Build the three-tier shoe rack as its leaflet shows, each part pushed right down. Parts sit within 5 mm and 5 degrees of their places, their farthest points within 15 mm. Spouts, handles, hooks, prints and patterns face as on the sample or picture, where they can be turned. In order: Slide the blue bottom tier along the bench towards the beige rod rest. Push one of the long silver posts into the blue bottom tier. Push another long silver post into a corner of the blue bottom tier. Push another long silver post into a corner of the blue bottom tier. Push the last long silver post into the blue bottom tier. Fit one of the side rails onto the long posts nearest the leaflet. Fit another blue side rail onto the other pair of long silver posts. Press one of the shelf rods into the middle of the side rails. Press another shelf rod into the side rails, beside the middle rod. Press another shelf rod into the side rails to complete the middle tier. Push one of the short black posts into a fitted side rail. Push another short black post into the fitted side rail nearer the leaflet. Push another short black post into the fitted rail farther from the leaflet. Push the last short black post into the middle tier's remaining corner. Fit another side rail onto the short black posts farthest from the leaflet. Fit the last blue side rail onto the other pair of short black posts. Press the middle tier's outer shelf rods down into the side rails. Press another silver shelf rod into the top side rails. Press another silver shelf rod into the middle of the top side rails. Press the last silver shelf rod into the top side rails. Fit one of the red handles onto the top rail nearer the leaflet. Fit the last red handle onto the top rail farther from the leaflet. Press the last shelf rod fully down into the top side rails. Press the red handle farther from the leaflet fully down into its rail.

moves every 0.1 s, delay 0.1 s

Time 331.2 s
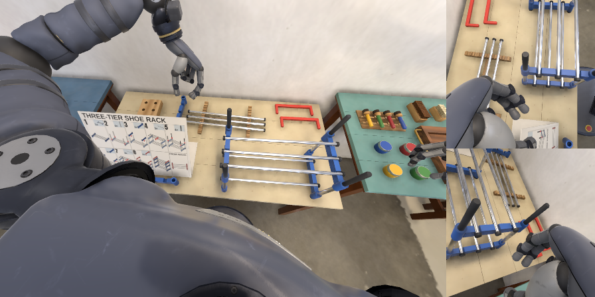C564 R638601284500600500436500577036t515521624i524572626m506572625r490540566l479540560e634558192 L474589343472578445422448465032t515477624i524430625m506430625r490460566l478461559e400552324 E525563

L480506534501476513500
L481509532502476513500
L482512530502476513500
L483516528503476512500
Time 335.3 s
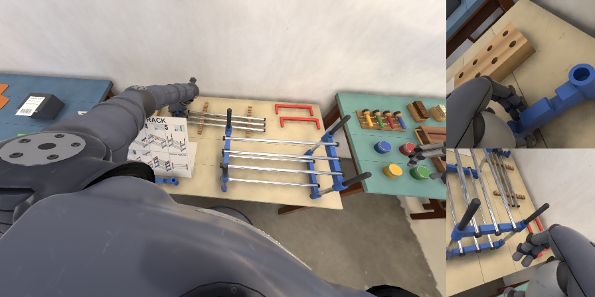C564 R638602284500600500436500577036t515521624i524572626m506572625r490540566l479540560e634558192 L442682398500600500599500485026t515474624i524433625m506432625r490460566l479461560e442589332 E525563

Lt500496500i500504500m500504500
Lt500496500i500504500m500504500
Lt500497500i500504500m500504500
Lt500497500i500504500m500504500
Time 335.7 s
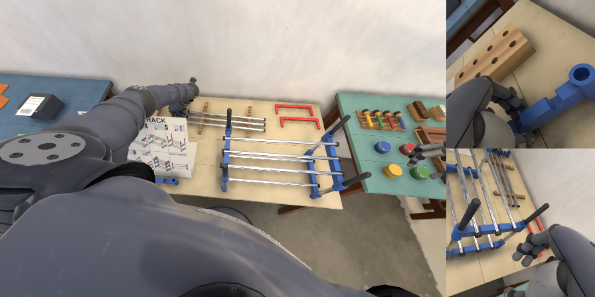C564 R638602284500600500436500577036t515521624i524572626m506572625r490540566l479540560e634558192 L442682398500600500599500485018t515469624i524437625m506437625r490460566l479461560e442589332 E525563

Lt500496499i500501500m500501500
Lt501485495i499505498m500505497r500500498l500499498
Lt502475490i498510496m499510495r500500497l501500497
Lt503474489i498513495m499512494r500500497l501500497
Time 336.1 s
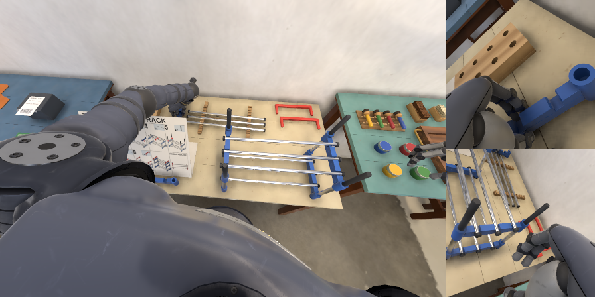C564 R638602284500600500436500577036t515521624i524572626m506572625r490540566l479540560e634558192 L442682398500600500599500485014t515467624i524439625m507438625r490460565l479461559e442589332 E525563

Lt503475490i498514495m499513494r500500497l501500497
Lr500500497
Lr500500497l500500498
Lr500500497l500500498
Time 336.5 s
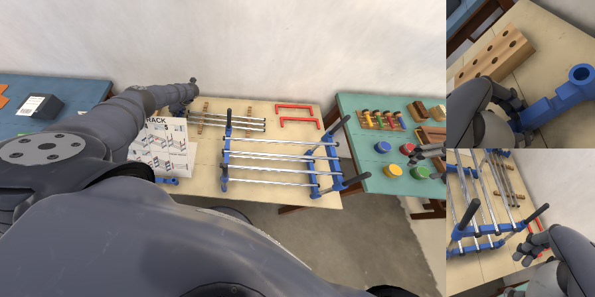C564 R638602284500600500436500577036t515521624i524572626m506572625r490540566l479540560e634558192 L442682398500600500599500485013t515466624i524439625m506439625r490460561l479461555e442589332 E525563

hold
R500500500501500501500 L500498500r500499497l500499498
R500501500505500504500 L500487500
R500502499511500509500 L500474500500501500500
